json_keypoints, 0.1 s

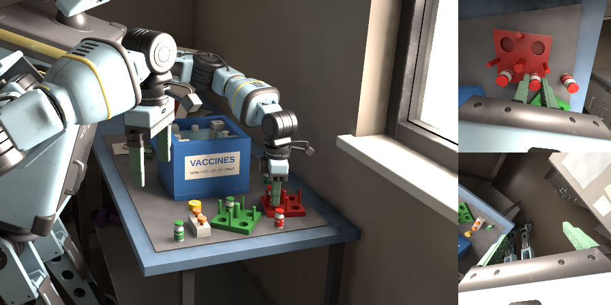R 302 -371 321, 0 0 -100, -25 -97 0, 110. L 566 73 55, 1 0 -100, 3 -100 0, 22. Base. Camera 442 -1310 715, 0 93 -36, 100 1 3
{"right": {"points": [301.6, -371.5, 440.6, 318.6, -308.5, 320.8, 285.6, -434.2, 320.5]}, "left": {"points": [565.2, 73.1, 174.7, 566.4, 52.2, 54.6, 565.2, 94.6, 54.7]}, "base": [0.0, 0.0, 0.000]}

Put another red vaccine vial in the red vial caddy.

{"right": {"points": [301.6, -371.5, 440.5, 318.6, -308.5, 320.7, 285.6, -434.2, 320.3]}, "left": {"points": [565.2, 73.0, 168.6, 566.3, 55.0, 48.6, 565.3, 91.7, 48.7]}, "base": [-0.1, 0.1, 0.000]}
